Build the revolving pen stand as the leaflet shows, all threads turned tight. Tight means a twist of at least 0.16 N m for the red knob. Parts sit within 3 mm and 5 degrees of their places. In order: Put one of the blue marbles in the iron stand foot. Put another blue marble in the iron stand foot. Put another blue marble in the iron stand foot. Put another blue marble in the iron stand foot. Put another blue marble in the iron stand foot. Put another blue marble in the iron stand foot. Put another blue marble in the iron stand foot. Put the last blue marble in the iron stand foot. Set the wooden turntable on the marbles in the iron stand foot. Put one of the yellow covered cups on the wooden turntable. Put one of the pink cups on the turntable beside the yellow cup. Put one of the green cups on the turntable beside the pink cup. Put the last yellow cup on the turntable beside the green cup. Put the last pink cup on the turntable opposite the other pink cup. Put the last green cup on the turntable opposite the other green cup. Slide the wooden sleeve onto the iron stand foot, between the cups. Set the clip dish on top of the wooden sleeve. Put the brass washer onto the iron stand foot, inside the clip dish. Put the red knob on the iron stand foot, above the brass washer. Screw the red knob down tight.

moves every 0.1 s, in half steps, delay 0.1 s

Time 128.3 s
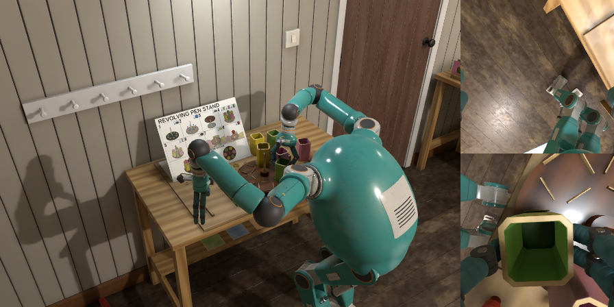C534 R550769640488597479413500550053t500464646i512535647m488535647e594723716 L471744544500600500515500599126t500575645i512426647m488426647e523715500

R500496500t500499500i500501500m500501500
R500494500t500498500i500502500m500502500
R500482500t500497500i500503500m500503500
R498466501t500497500i500504500m500504500
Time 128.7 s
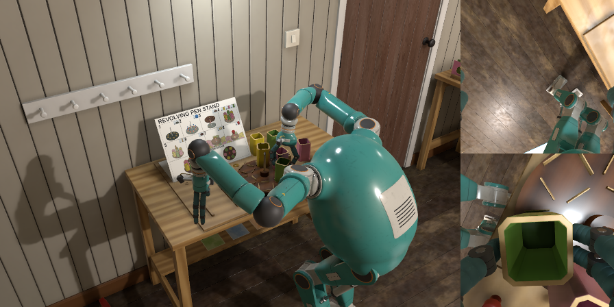C534 R550768640488597479413500550057t500462646i512536647m488537647e594723716 L471744544500600500515500599126t500575645i512426647m488426647e523715500

R498450505t500495500i500505500m500505500
R498438511499502498500
R491438530501506496500t500495500i500505500m500505500
R482446553502512495500m500503500e522468503
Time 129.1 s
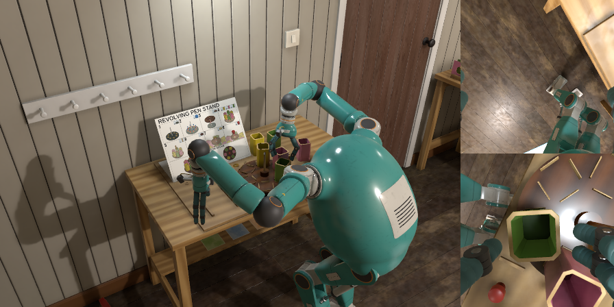C534 R549756642488597479414501551066t500458646i512541647m488541647e595718715 L471744544500600500515500599126t500575645i512426647m488426647e523715500

R471468582506522492500
R462486606507530489500i500501500
R458506618509538489500
R457520622511542488500
